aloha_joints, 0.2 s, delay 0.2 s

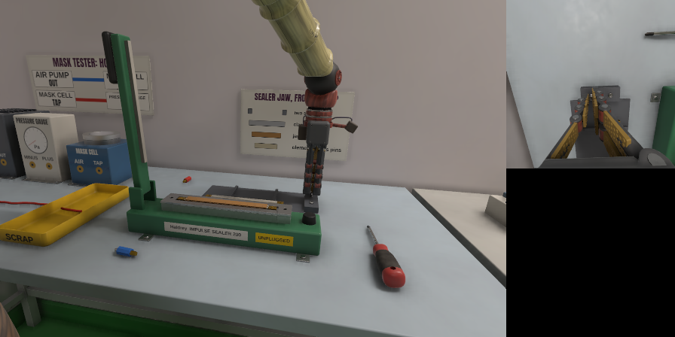R joints 40 53 22 45 1 59 -117, 645 -502 45, 1 0 -100, -97 22 -1, 7. Torso joints 268. Base. Camera -34 -313 296, 96 -4 -29, -4 -100 3
[0.690, 0.930, 0.380, 0.789, 0.012, 1.027, -2.043, 0.05, 0.268, 0.000, 0.000, 0.000]

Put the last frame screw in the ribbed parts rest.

[0.690, 0.935, 0.383, 0.789, 0.012, 1.019, -2.043, 0.00, 0.268, 0.000, 0.000, 0.000]
